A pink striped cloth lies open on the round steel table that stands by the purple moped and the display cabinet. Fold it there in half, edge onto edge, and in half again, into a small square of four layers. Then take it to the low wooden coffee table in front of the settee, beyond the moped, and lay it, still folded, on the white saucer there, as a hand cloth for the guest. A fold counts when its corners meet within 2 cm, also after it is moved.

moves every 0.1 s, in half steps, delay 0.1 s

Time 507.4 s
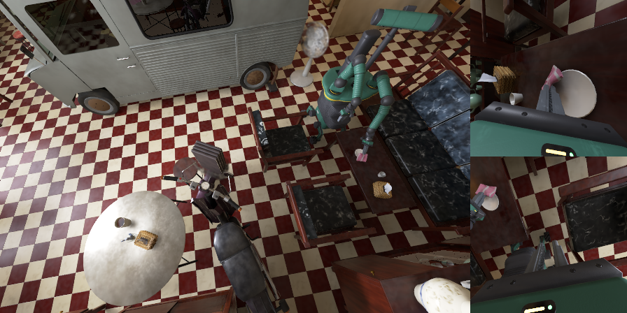C566 R735863493500600500401500487021e734751559 L826944438495571429506571570003e827824517

L504514548
L505516542
L505516536
L503516528
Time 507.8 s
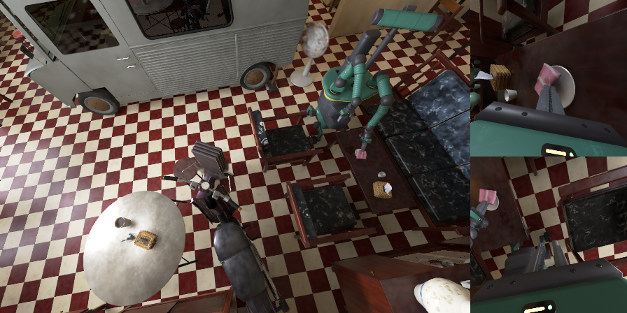C566 R735863493500600500401500487021e734751559 L826947448495571429506571570003e826824517

L501512522
hold
L500500504
hold
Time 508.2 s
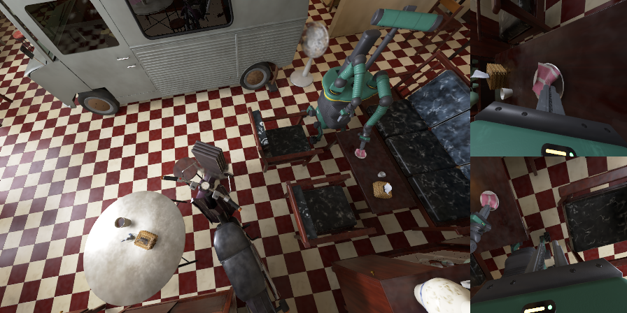C566 R735863493500600500401500487021e734751559 L827950452495571429506571570003e826826517

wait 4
L500496500
hold
hold
hold
L502496500500500500522
hold
